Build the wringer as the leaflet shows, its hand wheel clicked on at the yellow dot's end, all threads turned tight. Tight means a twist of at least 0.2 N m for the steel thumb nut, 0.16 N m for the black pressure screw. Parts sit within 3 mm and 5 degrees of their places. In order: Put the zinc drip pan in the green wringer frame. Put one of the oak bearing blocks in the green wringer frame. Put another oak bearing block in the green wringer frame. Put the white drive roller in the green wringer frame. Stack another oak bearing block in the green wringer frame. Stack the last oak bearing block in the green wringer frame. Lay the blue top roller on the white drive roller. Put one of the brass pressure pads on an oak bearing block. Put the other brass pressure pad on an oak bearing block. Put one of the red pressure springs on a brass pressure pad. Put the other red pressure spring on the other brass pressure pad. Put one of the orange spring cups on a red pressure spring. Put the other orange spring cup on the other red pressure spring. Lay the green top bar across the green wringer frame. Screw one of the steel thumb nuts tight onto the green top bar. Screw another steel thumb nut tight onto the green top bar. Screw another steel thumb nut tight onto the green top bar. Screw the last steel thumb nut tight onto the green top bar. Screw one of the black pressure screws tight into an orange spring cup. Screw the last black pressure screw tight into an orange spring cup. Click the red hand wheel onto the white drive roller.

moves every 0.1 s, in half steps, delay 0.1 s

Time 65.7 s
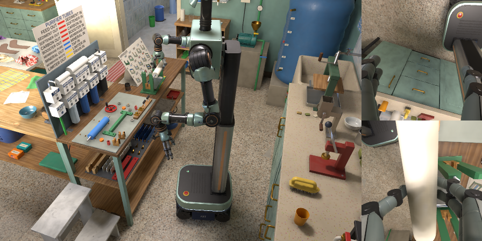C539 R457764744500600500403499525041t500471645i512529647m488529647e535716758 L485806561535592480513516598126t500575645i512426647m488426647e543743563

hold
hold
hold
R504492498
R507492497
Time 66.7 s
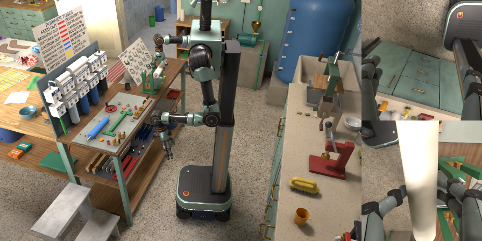C539 R458764743500600500403500526041t500471645i512529647m488529647e536715759 L485806561535592480513516598126t500575645i512426647m488426647e543743563

R493492514
R485494533
R473496554
R463494574502500501500
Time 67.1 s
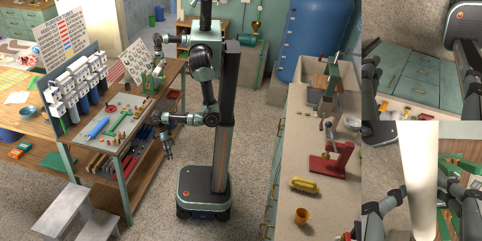C539 R456764748500600500403500526041t500471645i512529647m488529647e534714760 L485806561535592481513516598126t500575645i512426647m488426647e543743563

R458494585
R455494590
R453496592503498499500
R457500587
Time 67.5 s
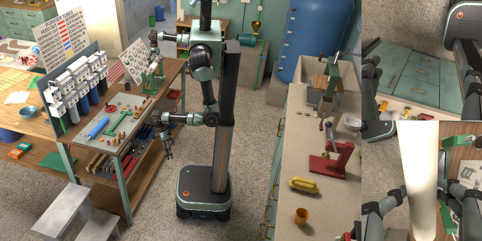C539 R446765767500600500403500526041t500471645i512529647m488529647e526714760 L485806561535592480513516598126t500575645i512426647m488426647e543743563

R467528567t500526491i500478493m500478493
R479560542
R492584519
R501592503
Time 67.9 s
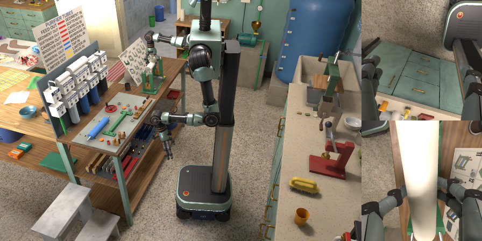C539 R439775781501600500403501525041t500471645i512529647m488529647e515717755 L485806561535592480513516598126t500575645i512426647m488426647e543743563

R503592495
R503586495
R503570495
R502552497
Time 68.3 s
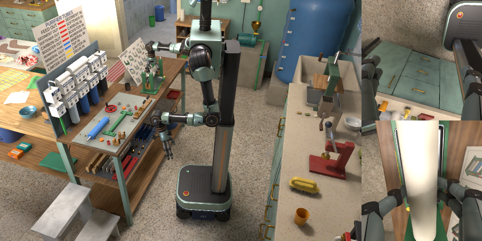C539 R439796781501600500403501525041t500471645i512529647m488529647e510723747 L485806561535592480513516598126t500575645i512426647m488426647e543743563

R501536498
R502532497
R502522497
R502514497
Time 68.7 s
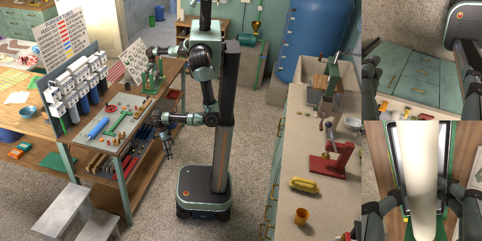C539 R439806781501600500403500525041t500471645i512529647m488529647e506725743 L485806561535592480513516598126t500575645i512426647m488426647e543743563

R502504497
R502496497
hold
hold
R502498497t500513497i500489497m500488497
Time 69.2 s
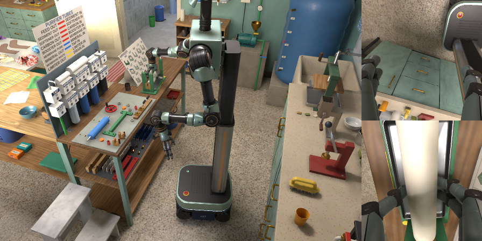C539 R439807781500600501403500525041t500471645i512529647m488529647e505725743 L485806561535592480513516598126t500575645i512426647m488426647e543743563

Rt500501500i500499500m500499500
Rt500499500i500502500m500502500
Rt500498500i500503500m500503500
Rt500497500i500503500m500504500
Rt500492500i500508500m500508500
Ri500507500m500506500
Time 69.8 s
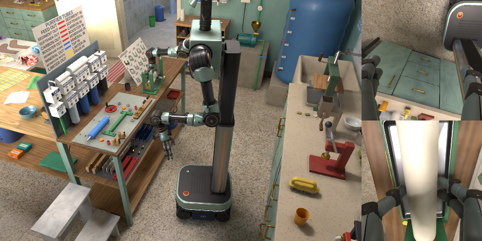C539 R439807781500600501403500525047t500468645i512532647m488532647e505725742 L485806561535592481513516598126t500575645i512426647m488426647e543743563

Rt500495500i500505500
hold
hold
R503486499
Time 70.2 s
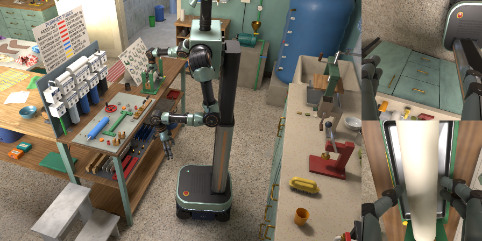C539 R439807781500600501403500525059t500461645i512538647m488538647e505725742 L485806560535592481513516598126t500575645i512426647m488426647e543743563

R503468499
R510448499500492500500t500505500i500495500m500495500
R524434497498480499500
R550440486497466501500t500505500i500495500m500495500
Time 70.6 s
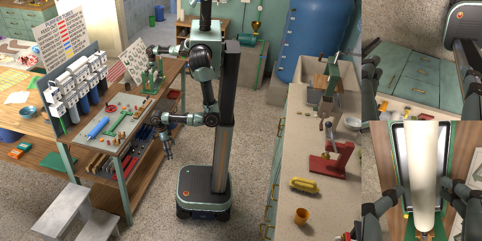C539 R440800781500600501402500521056t500463645i512536647m488536647e509725745 L485806560535592481513516598126t500575645i512426647m488426647e543743563

R581466472497456501500t500505500i500495500m500495500
R597486456496448499500t500507499i500494499m500494499
R592494438494442498500t500502500i500497500m500497500
R568498420495440497500t500508499i500493499m500493499
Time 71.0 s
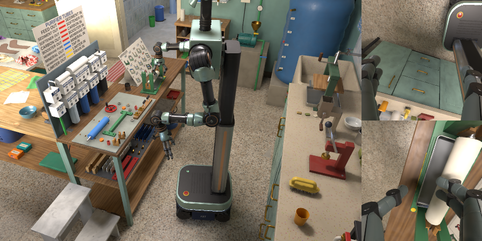C539 R457793774500600499401500486043t500470645i512530647m488530647e530721754 L485805561535592481513516598126t500575645i512426647m488426647e543743563

R538500403495436497500t500499500i500501500m500501500
R507502399495436497500i500501500
R485502411496446495500
R478500432496460495500
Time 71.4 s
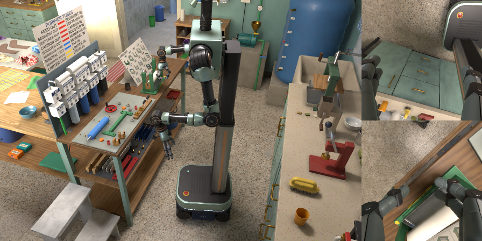C539 R463794754503600497418501443041t500470645i512529646m488529646e540722753 L485806560535592481513516598126t500575645i512426647m488426647e543744563

R481500461498476496500
R491500482498488499500t500499501
hold
R504498498500500500500
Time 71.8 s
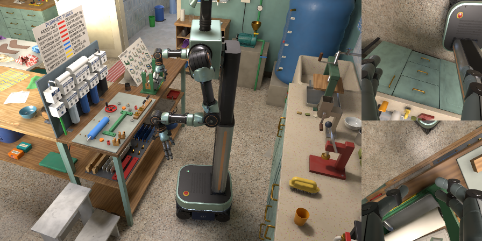C539 R459794746506600497428502431043t500469645i512530646m488530646e535731744 L485806560535592481513516598126t500575645i512426647m488426647e543744563

hold
hold
hold
R500498500
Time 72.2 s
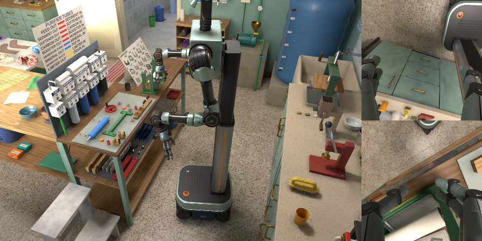C539 R459794746506600497428502431044t500469646i512530646m488530646e535731743 L485806560535592481513516598126t500575645i512426647m488426647e543743563

R502500501
R502500501
hold
hold
hold
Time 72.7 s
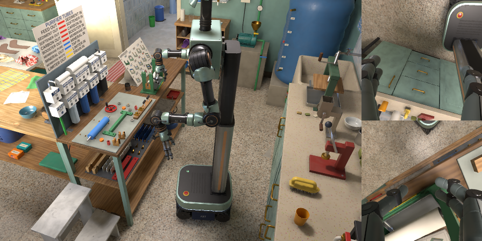C539 R459794747506600497428502431044t500469646i512530646m488530646e535731743 L485806560535592481513516598126t500575645i512426647m488426647e543743563

B501506506
B503517518
B505529531
B506541542
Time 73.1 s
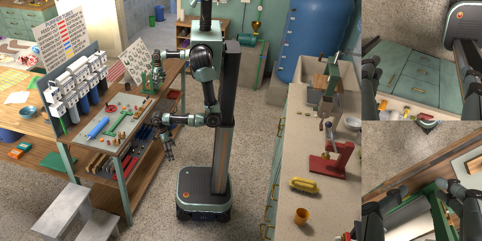C539 R455795740506600496430501428044t500469646i512530646m488530646e532731740 L487805555535592481509517598126t500575645i512426647m488426647e544744560

B507550551
B508557559
B508562565
B508563566
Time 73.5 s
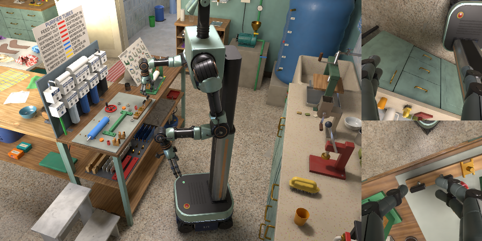C539 R434794700507600498443502418044t500469646i512530646m488530646e512731716 L496806522538592488494516599126t500575645i512426647m488426647e551743539

B508565568
B508560563
B507557560
B507549551
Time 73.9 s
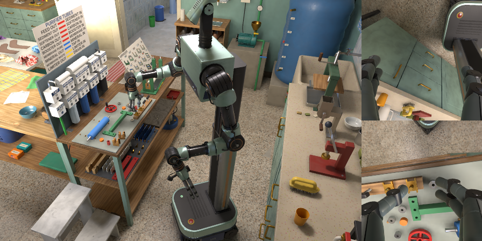C539 R419794650507600499460502408044t500469646i512530646m488530646e492731680 L515805488539592496474516595126t500575645i512426647m488426647e566743515

B506541543
B505529531
B503517519
hold
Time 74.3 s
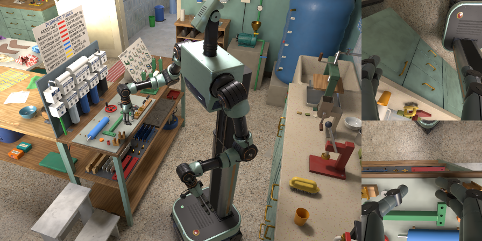C539 R415794617507600501471503404044t500469646i512530646m488530646e483731654 L529806468540592501463515592126t500575645i512426647m488426647e577743501

hold
hold
hold
hold
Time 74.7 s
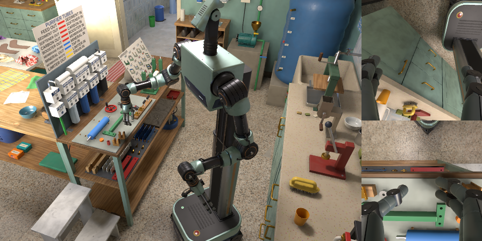C539 R415795619507600500472502404044t500469646i512530646m488530646e482731653 L529805470540592500463516591126t500575645i512426647m488426647e579743500

hold
hold
hold
hold
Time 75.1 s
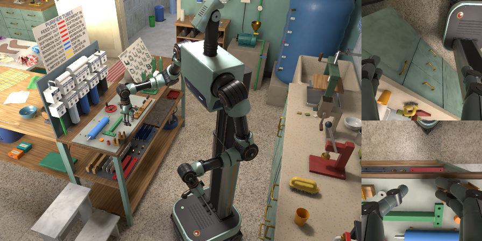C539 R415794617507600500472502404044t500469646i512530646m488530646e482731652 L529806468540592500463516591126t500575645i512426647m488426647e579743500

hold
R491502492500494500500
R480508479500488500500
R466514468500484500500
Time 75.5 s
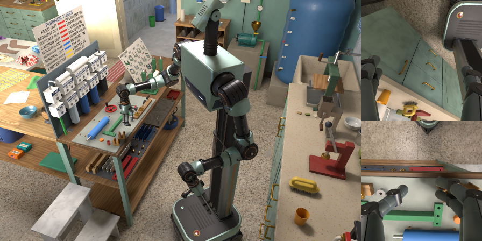C539 R413795617507600500474502403044t500469646i512530646m488530646e481731651 L529805469540592500463516591126t500575645i512426647m488426647e579743500

R457518464498480499500
R457518464498478499500
R463514468499480502500
R475510476499486502500
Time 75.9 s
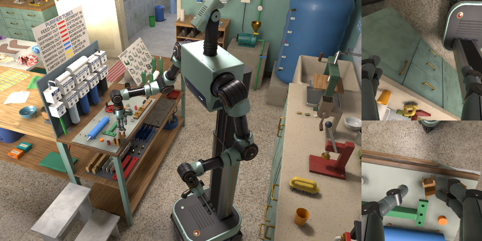C539 R404799609508600500489501401044t500469646i512530646m488530646e475736638 L529806469540592500463516591126t500575645i512426647m488426647e579743500

R487504487500492500500
R494500494
R499498497
hold
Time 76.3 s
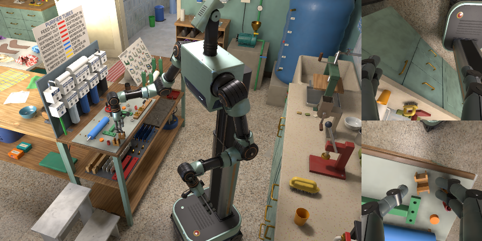C539 R401800607508600501494501400044t500469646i512530646m488530646e471736632 L529806469540592500463516591126t500575645i512426647m488426647e579743500

hold
R503514502499500502500
R503528502
R505536503
R502536501
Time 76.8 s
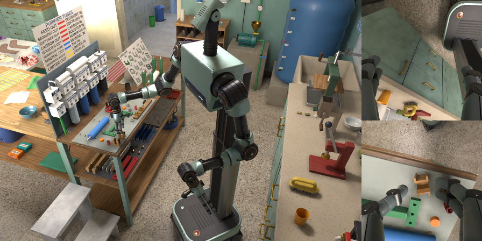C539 R401804607508600500494501400044t500469646i512530646m488530646e472737631 L529806469540592500463516591126t500575645i512426647m488426647e579743500

R502530501
R502518501
R503508499
hold
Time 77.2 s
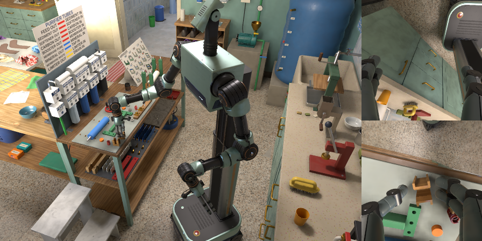C539 R401810607508600500494501400044t500469646i512530646m488530646e472737629 L529806469540592500463516591126t500575645i512426647m488426647e579743500

hold
Rt500505500i500496500m500496500
Rt500506500i500495500m500495500
R502498501t500506500
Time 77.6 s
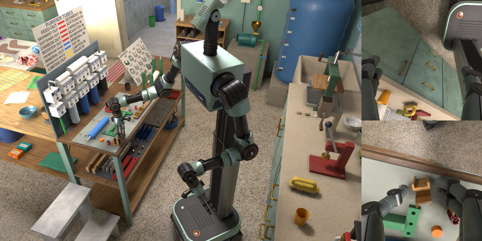C539 R401811607508600500494500400040t500471646i512528646m488529646e472737629 L529806469540592500463516591126t500575645i512426647m488426647e579743500

Rt500506500i500495500m500495500
Rt500506500i500495500m500495500
Rt500506500i500495500
Rt500506500i500495500m500495500
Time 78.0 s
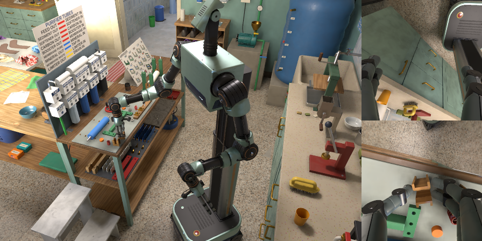C539 R401811607508600500494500400027t500478646i512522646m488523646e472737629 L529806469540592500463516591126t500575645i512426647m488426647e579743500

Rt500501500i500495500m500499500
Rt500502499i500499500
Rt500506498i500497499m500497499
Rt500510496i500496498m500494498
Ri500494498m500493498
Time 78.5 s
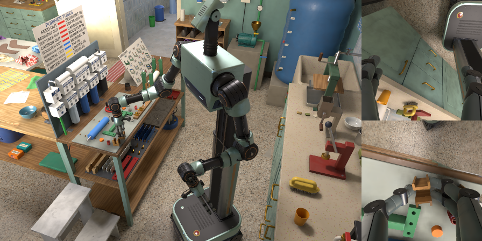C539 R401811607508600500494501400024t500480646i512520647m488522647e472737629 L529806469540592500463516591126t500575645i512426647m488426647e579743500

Rt500509497i500493498m500493498
Ri500492498
hold
hold
R501478503500496500500
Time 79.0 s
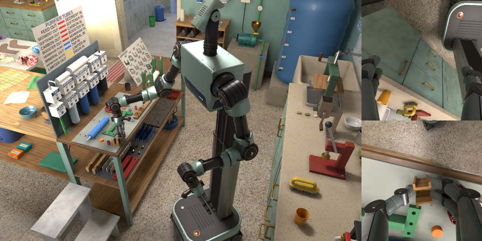C539 R401811607508600500494501400022t500481645i512520647m488522646e472737629 L529806469540592500463516591126t500575645i512426647m488426647e579743500

R498456506502492501500
R491436521501484503500
R484420535501478503500
R482410545500474500500
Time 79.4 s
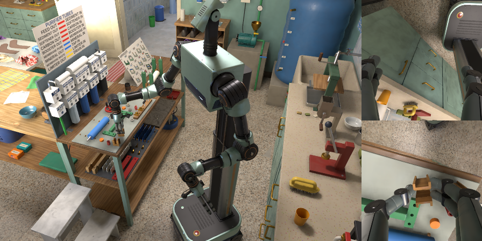C539 R400803609507600501501501400022t500481645i512520647m488522646e472736632 L529806469540592500463516591126t500575645i512426647m488426647e579743500

R485408548501476498500
R491406547501476498500
R500404543500476500500
R514402540498476499500
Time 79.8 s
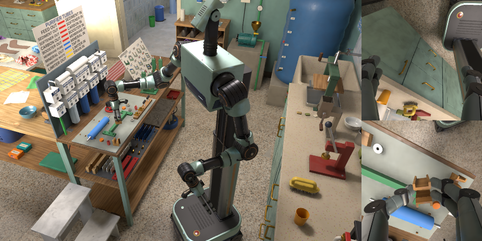C539 R396784619506600503519502402022t500481645i512520647m488522646e468729645 L529806469540592500463516591126t500575645i512426647m488426647e579743500

R527404535499476497500
R532414528499478497500
R532430521498482499500
R526454512498490499500
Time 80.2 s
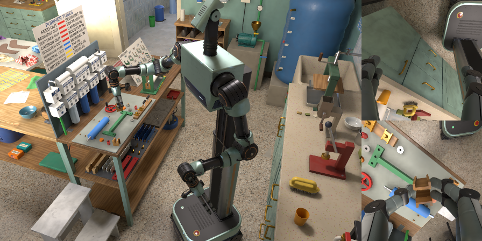C539 R401764627506600504536501407022t500481645i512520647m488522646e467715661 L529806469540592500463516591126t500575645i512426647m488426647e579743500

R517472507499494497500
hold
R503494499500500500500
hold
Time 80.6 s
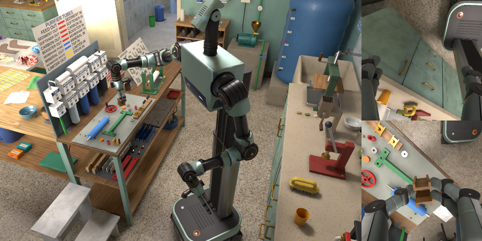C539 R404757629507600504542500409022t500481645i512520647m488522646e467707668 L529806469540592500463516591126t500575645i512426647m488426647e579744500

hold
R504498501
hold
B501498498
